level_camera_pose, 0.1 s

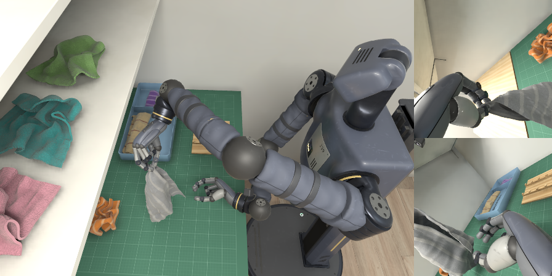R -33 920 497, -97 17 -16, -17 0 99, 22, tips 15 28 124, 23 65 125, 6 65 125, -10 40 66, -21 39 60. L -159 720 477, 20 81 -56, 90 7 42, 0, tips 16 -44 122, 24 -55 124, 6 -53 124, -10 -43 56, -22 -42 51. Base. Camera 1840, 0 78 63, 100 0 0
R492730374403517484483500599022t500500500i500500500m500500500r500500500l500500500 L460680369520581444590507542000t500500500i500500500m500500500r500500500l500500500 B500500500

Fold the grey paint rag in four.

R491730374403517484483500599022i500499500 Lt500495498i499503499m500502499r500501500
